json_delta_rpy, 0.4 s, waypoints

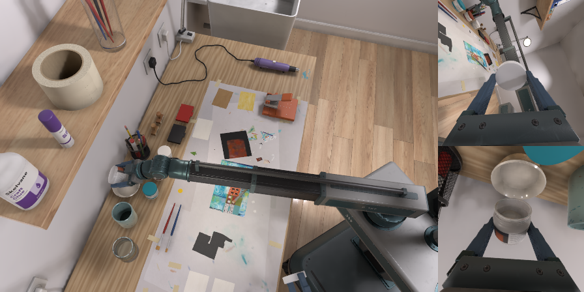R 825 -778 108, 65 -50 -58, 56 82 -8, 66. L 487 -140 248, -26 -97 0, -25 7 97, 66. Camera 741 -158 1252, -25 -41 -88, -87 50 1

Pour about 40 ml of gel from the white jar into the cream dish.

{"right": {"position": {"x": -0.2, "y": 1.0, "z": 0.2}, "rotation": {"roll": -0.7, "pitch": 0.9, "yaw": 0.2}, "grip": 0.70}, "left": {"position": {"x": -0.1, "y": 0.0, "z": 0.1}, "rotation": {"roll": 0.0, "pitch": 0.0, "yaw": -0.1}, "grip": 0.69}}
